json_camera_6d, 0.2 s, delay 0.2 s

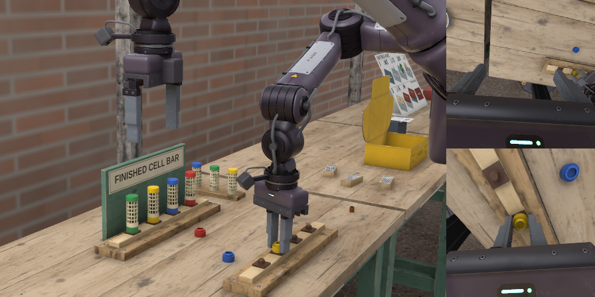R 111 191 1339, -2 97 24, -62 -20 76, 24. L -112 -34 1085, -2 97 24, 42 -21 88, 110. Base. Camera 549, 2 -97 -24
{"right": {"position": [0.111, 0.191, 1.339], "rotation": [-0.788, 0.129, -0.602, -0.615, -0.198, 0.763], "gripper": 0.024}, "left": {"position": [-0.112, -0.034, 1.085], "rotation": [-0.909, -0.118, 0.401, 0.417, -0.208, 0.885], "gripper": 0.110}, "base": [0.000, 0.000, 0.000]}

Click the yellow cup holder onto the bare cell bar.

{"right": {"position": [0.110, 0.187, 1.338], "rotation": [-0.789, 0.128, -0.601, -0.614, -0.200, 0.764], "gripper": 0.045}, "left": {"position": [-0.112, -0.033, 1.085], "rotation": [-0.909, -0.118, 0.401, 0.417, -0.208, 0.885], "gripper": 0.110}, "base": [0.000, 0.000, 0.000]}
